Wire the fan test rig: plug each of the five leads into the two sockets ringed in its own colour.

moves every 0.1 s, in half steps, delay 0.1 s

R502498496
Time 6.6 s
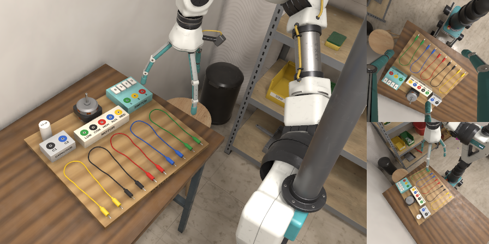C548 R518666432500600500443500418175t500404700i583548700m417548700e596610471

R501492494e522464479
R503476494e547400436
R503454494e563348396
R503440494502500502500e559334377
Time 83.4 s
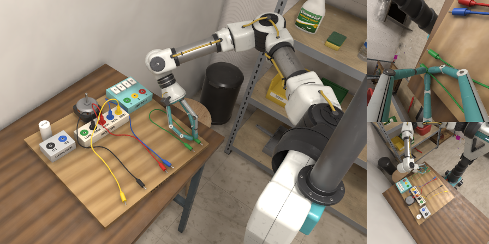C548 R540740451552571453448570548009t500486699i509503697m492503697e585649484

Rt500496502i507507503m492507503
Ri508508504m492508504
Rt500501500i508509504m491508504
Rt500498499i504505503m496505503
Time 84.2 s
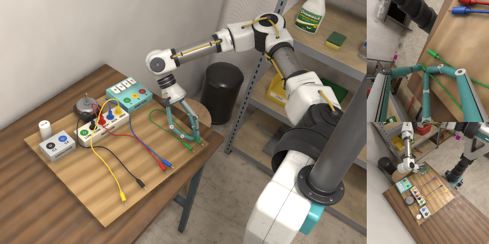C548 R540741451552571453448570548012t500478700i507498696m493498696e585649484

Ri483500494m517500494
hold
hold
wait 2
R494474497
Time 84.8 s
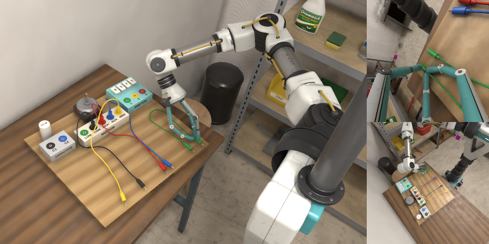C548 R540741451552571453448570548011t500478700i507499696m493499696e585649484

R485450496502500502500
R469426489512500515500
R452416485523500528500
R437412481534500536500
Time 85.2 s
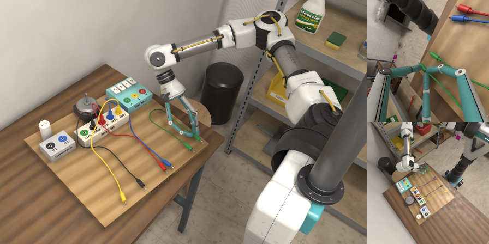C548 R536733450549575456445566551011t500478700i507499696m493499696e588643484

R427418478537500540500e517438494
R419428477539500542500
R413434476539502544500
R411440476539502544500
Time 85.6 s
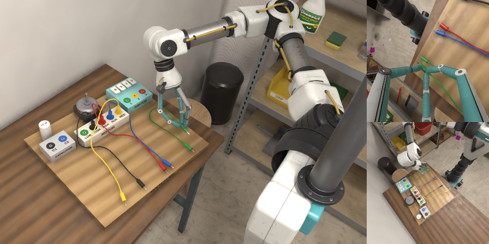C548 R522720449528593475432537563011t500478700i507499696m493499696e589633483

R409446474539500544500
R409454474539500544500
R407458474539500544500
R404464473537500544500
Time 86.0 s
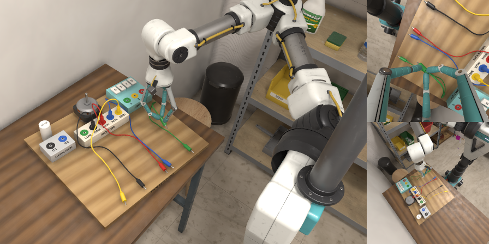C548 R503712446502600499427502568011t500478700i507499696m493499696e585627481

R403468475539500544500e456480485
R401476475539500544500e448482482
R400480473539500544500e437492479
R400488473539500544500
